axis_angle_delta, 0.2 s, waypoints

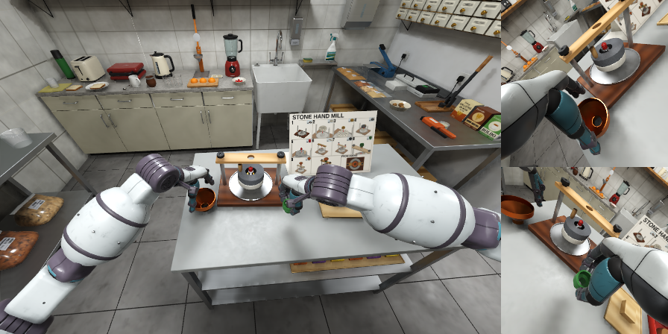R 526 -137 124, -1 0 -100, 96 27 -1, 39, tips 22 27 153, 34 87 155, 8 86 154. L 585 198 104, 0 0 -100, -96 30 0, 119, tips 22 12 152, 34 -127 155, 9 -128 155. Base. Head 1 44. Camera 130 0 688, 72 1 -69, 1 -100 0

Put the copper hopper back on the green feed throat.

right position: 2.2 3.1 3.7; rotation: -0.88 0.45 0.16 0.2; gripper: 2.4; thumb: 0.2 2.8 -0.8; index: -0.2 -1.6 -0.4; middle: 0.0 -1.4 -0.4
left position: 0.0 0.0 0.1; rotation: -0.84 -0.54 -0.03 0.1; gripper: 11.9; thumb: 0.0 0.0 0.0; index: 0.0 -0.2 0.0; middle: 0.0 0.0 0.0
base: 0.0 0.0 0.0
